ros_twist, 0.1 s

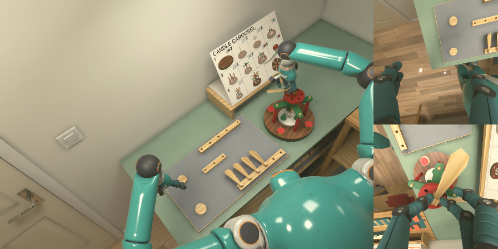R 519 -249 261, -5 -14 -99, 100 8 -6, 22, tips 0 -12 145, 12 41 146, -12 13 148. L 270 418 314, 1 1 -100, 0 -100 -1, 126, tips 0 75 145, 12 -74 147, -12 -74 147. Base. Camera -156 355 1286, 57 -10 -82, -37 -92 -14

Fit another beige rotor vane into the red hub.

right_twist: {linear: {x: 0.003, y: -0.001, z: -0.008}, angular: {x: -0.03, y: 0.00, z: 0.03}}
right_gripper: {position: 0.018}
right_thumb: {thumb_x: 0.000, thumb_y: 0.000, thumb_z: 0.000}
right_index: {index_x: 0.000, index_y: 0.000, index_z: 0.000}
right_middle: {middle_x: 0.000, middle_y: 0.000, middle_z: 0.000}
left_twist: {linear: {x: 0.000, y: 0.000, z: 0.000}, angular: {x: 0.00, y: 0.00, z: 0.00}}
left_gripper: {position: 0.126}
left_thumb: {thumb_x: 0.000, thumb_y: 0.000, thumb_z: 0.000}
left_index: {index_x: 0.000, index_y: 0.000, index_z: 0.000}
left_middle: {middle_x: 0.000, middle_y: 0.000, middle_z: 0.000}
cmd_vel: {linear: {x: 0.000, y: 0.000}, angular: {z: 0.00}}
